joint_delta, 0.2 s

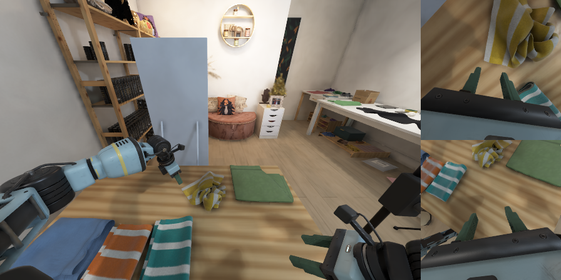R joints 108 64 -93 137 -112 48 22, 417 -138 470, 35 55 -76, 84 -54 0, 61. L joints 96 48 -76 79 -100 74 -8, 616 325 390, 21 -15 -97, -60 -80 -1, 44. Torso joints 434. Base. Head 17 29. Camera 186 27 872, 84 26 -48, 30 -96 0

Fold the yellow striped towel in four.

R500500500498501499498500 L491467496440504496473500 B500500500
